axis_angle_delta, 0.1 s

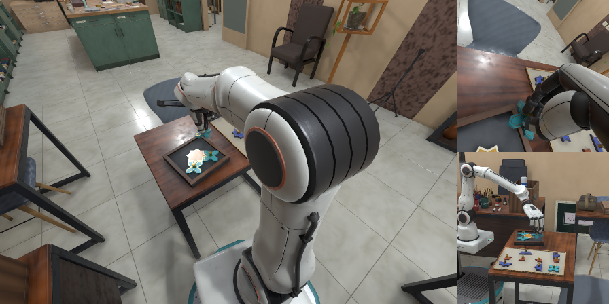R 638 0 103, 2 -2 -100, 91 -42 3, 3, tips 21 56 177, 34 78 178, 9 82 178, -14 58 89, -30 56 81. Base. Camera 15 127 612, 64 -26 -73, -37 -93 0

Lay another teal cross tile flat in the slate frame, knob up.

position: -2.1 3.3 -1.3; rotation: 0.11 0.06 0.99 5.8; gripper: 0.1; thumb: 0.0 0.4 -0.1; index: 0.0 -0.1 0.0; middle: 0.0 -0.1 -0.1; ring: 0.0 0.0 0.0; little: 0.0 0.0 0.0
base: 0.0 0.0 0.0
